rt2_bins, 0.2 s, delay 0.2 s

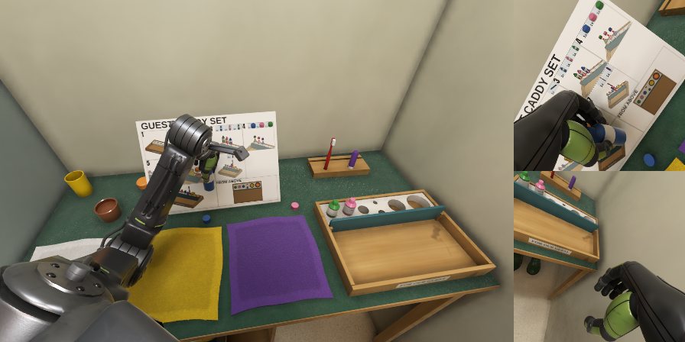R 386 -381 195, -1 -3 -100, 97 24 -1, 42, tips 15 18 124, 21 75 125, 4 75 125, -12 76 122, -28 78 109. L 441 398 169, -8 19 -98, -93 -36 1, 25, tips 15 -26 124, 21 -65 126, 3 -66 126, -12 -60 122, -28 -61 109. Base. Head 30 42. Camera 94 41 610, 64 37 -67, 50 -87 0

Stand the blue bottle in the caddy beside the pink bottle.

0 128 128 128 128 128 128 143 128 128 128 128 128 128 128 128 128 128 128 128 128 128 128 150 100 129 129 129 122 227 128 128 128 128 128 128 128 128 128 128 128 128 128 128 128 128 128 128 128 128
